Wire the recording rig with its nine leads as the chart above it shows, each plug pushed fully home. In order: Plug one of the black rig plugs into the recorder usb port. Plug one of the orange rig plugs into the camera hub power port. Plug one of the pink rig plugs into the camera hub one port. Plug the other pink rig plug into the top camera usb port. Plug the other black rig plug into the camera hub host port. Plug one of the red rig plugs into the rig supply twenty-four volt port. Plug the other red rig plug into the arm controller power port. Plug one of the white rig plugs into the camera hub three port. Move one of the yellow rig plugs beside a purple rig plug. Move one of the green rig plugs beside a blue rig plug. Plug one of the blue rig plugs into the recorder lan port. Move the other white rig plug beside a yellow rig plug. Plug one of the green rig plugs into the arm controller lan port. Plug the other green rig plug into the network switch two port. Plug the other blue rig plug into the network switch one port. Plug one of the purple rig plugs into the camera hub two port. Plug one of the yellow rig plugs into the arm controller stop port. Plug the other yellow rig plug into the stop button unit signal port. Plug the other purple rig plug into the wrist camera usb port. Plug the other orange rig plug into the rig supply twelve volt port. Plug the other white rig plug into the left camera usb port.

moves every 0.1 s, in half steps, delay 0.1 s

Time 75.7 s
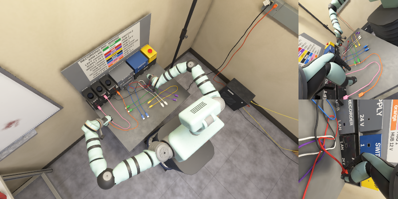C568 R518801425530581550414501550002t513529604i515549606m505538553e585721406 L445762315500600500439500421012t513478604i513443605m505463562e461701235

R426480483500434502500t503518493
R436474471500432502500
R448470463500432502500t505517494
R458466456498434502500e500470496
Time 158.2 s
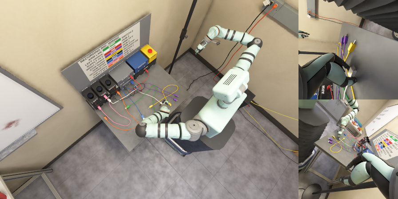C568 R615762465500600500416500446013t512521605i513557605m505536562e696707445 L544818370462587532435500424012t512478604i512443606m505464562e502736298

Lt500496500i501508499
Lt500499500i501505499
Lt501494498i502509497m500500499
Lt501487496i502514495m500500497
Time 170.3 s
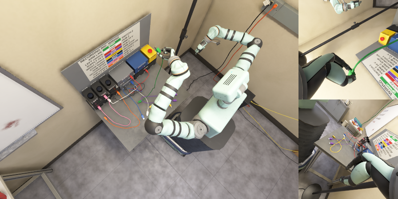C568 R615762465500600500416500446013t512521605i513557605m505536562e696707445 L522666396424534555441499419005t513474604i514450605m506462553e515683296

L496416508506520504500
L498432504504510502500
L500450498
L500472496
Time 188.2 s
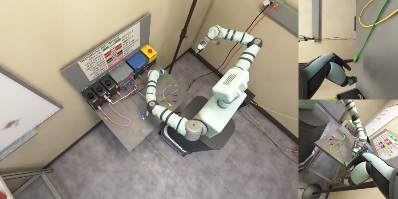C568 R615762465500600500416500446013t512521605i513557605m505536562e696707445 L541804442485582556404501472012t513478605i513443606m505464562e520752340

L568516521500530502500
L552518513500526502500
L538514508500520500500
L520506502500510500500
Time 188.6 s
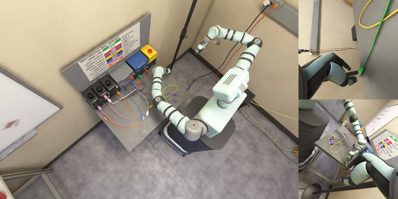C568 R615762465500600500416500446013t512521605i513557605m505536562e696707445 L555808447497582557400500494012t513478605i513443606m505464562e531755350

hold
hold
hold
L500496498
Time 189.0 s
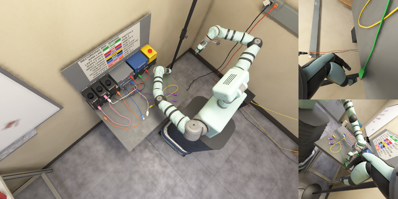C568 R615762465500600500416500446013t512521605i513557605m505536562e696707445 L556808447498582557400500497012t513478605i513443606m505464562e534756352

L500506498
L498520498
L498530498
L500532496
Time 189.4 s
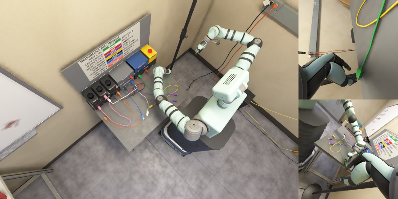C568 R615762465500600500416500446013t512521605i513557605m505536562e696707445 L556812447498582557400500497012t513478605i513443606m505464562e536757353

L500526496
L500518496500498502500
L500510496
hold
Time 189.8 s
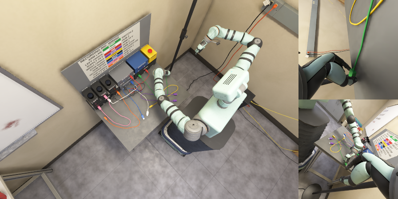C568 R615762465500600500416500446013t512521605i513557605m505536562e696707445 L556818447497582557400500496012t513478605i513443606m505464562e540760354

L502498496
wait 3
Lt500496500i500504500
Lt500494500i500506500
Lt500494500i500506500
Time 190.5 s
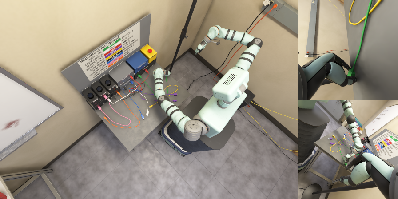C568 R615762465500600500416500446013t512521605i513557605m505536562e696707445 L556818447497582557400500496010t513477605i513444606m505464562e540760354

Lt500494500i501507500
Lt501497499i501505499
Lt501490496i502511496m500500499
Lt502484494i503516493m500500497
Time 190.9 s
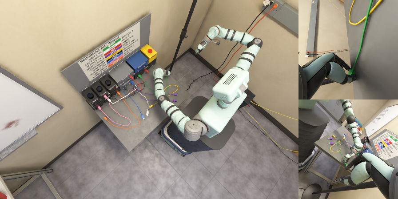C568 R615762465500600500416500446013t512521605i513557605m505536562e696707445 L556818447497582557400500496005t513474605i513448606m505464562e540760354

Lt501489497i502510497
L500494496t500492498i501508498m500500497
L500484496t501491497i501509497m500500497
L500468496502498500500t501492497i501508497
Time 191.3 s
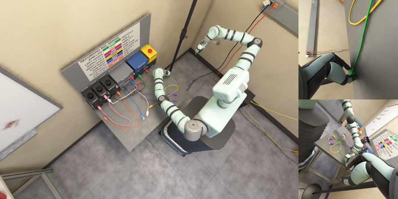C568 R615762465500600500416500446013t512521605i513557605m505536562e696707445 L556818447497582557400500496004t513473605i513448606m505464558e540760354

L498444496502492500500m500500497e462472486
L498424494502486500500t501491497i501509497e448458481
L498408492504482500500m500500498e444448477
L498398490506478500500t501489497i501511497m500499498e448436479
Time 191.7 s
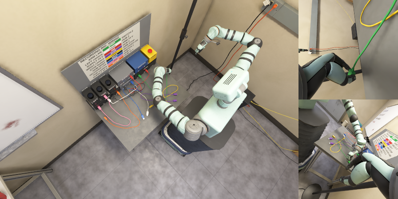C568 R615762465500600500416499446013t512521605i513557605m505536562e696707445 L555805447492581558401499488004t513473604i513448605m505464555e531755350

L496394490506476500500t501487496i502512496e456424481
L494394490504476500500t501486496i502514495e464414484
L492394488504474500500t502484495i503516494m500499499e472408486
L488396486504472500500t502483494i503517493e480402484
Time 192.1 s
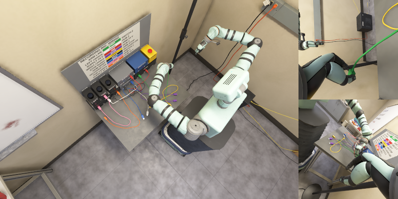C568 R615762465500600500416499446013t512521605i513557605m505536562e696707445 L553779445479578558406499467004t513473604i513449605m505462553e519732345

L486396484504472500500e488400482
L484398482504472500500e496404482
L482396482504472502500e502408478
L484398482504472502500e508416480
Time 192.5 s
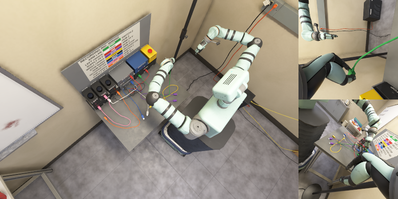C568 R615762465500600500416499446013t512521605i513557605m505536562e696707445 L549757442466576555415500447005t513473604i513449605m505462553e517709340

L482410482502472502500e512426480
L478428480502476500500
L470472480500482498500t501485495i502514495
L464516480496488496500t501490497i502509497
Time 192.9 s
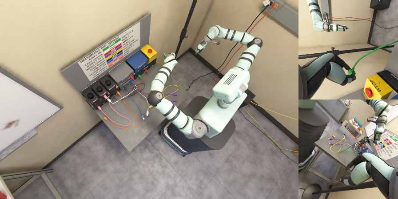C568 R615762465500600500416499446013t512521605i513557605m505536562e696707445 L545743439457575550425501434005t513473604i513449605m505462553e518698336

L456554481494494496500t501492498i501507498
L454576481492500494500i501508498
L452584479492500494500
L454586481494500494500
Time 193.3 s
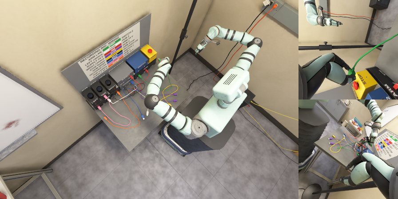C568 R615762465500600500416500446013t512521605i513557605m505536562e696707445 L535756435458579544427500431005t513473604i513448605m505462553e514704333

L456580487496500496500
L456574493
L456570499498498500500e496546506
L456564503t501490497i502510497
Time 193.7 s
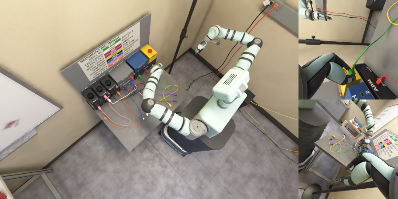C568 R615762465500600500416500446013t512521605i513557605m505536562e696707445 L524776433460582541428499431005t513473604i513448606m505462553e510719331

L460552506t501488496i502512496
L468540508t501487496i502514495
L476524506t501485495i502516494
L486510506t501484494i503517493
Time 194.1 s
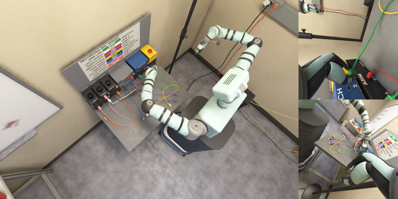C568 R615762465500600500416500446013t512521605i513557605m505536562e696707445 L517786435460582541428499431005t513473604i513448605m505462553e510726332

L494502504t501485495i503515494
Lt501491497i502510497
Lt500492498i501508498
hold
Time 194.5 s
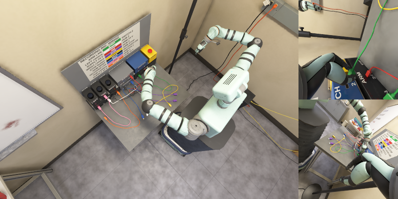C568 R615762465500600500416500446013t512521605i513557605m505536562e696707445 L515787436460582541428499431005t513473604i514448605m505462553e511729333

L500496496t501492498
L494494504
L488494512502500500500
L484494514
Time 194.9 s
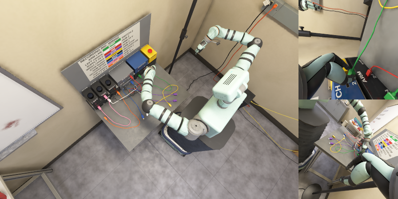C568 R615762465500600500416500446013t512521605i513557605m505536562e696707445 L514787437460582541428499431005t513473604i513448606m505462553e511729334

L482492514502500500500
L486494512t501490497i502510497
L490496510t501488496i502512496
L492494506502500500500t501490497i502510497
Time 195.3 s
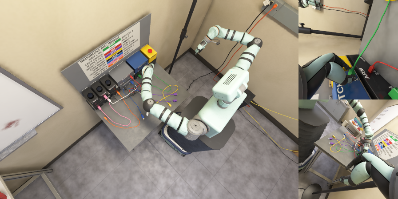C568 R615762465500600500416500446013t512521605i513557605m505536562e696707445 L511786441460581542428500431005t513473604i513448606m505462553e513733336

L494496504t500492498i501509497
hold
L498496500500500500500t499490497i501511496
L498498498t500487496i502512496
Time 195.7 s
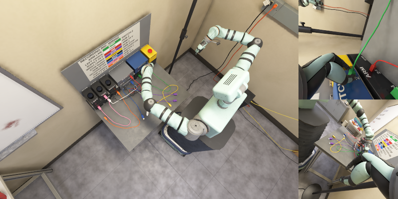C568 R615762465500600500416500446013t512521605i513557605m505536562e696707445 L510786442460581542428501431005t514473604i513448605m505462553e514734338

Lt500485495i502514495
Lt500484494i503515494
Lt500483494i503517494
L496496498t501478491i504522490
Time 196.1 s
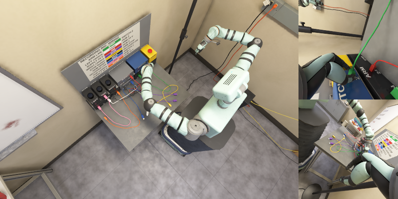C568 R615762465500600500416500446013t512521605i513557605m505536562e696707445 L510786442460581542428501431005t514473604i514449605m505462553e514734338

L490498502t503468483i506532482
L484498506t503465481i506534479
L484500506i507534479
L482500504
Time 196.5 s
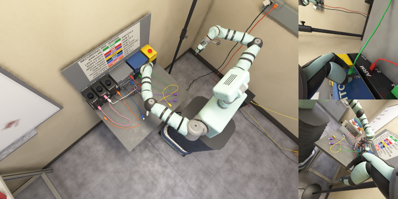C568 R616762465500600500416499446013t512521605i513557605m505536562e696707445 L509786443461582542427501431003t515471604i514449605m505462553e515735339

L480500504
L478500504
L484500504
L490500502
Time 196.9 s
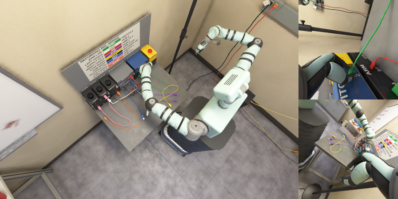C568 R616762465499600500416499446013t512521605i513557605m505536562e696708445 L507786444461582542427501432003t515471604i514448605m505462553e516737340

L496498500
L500498496
L500498496
hold
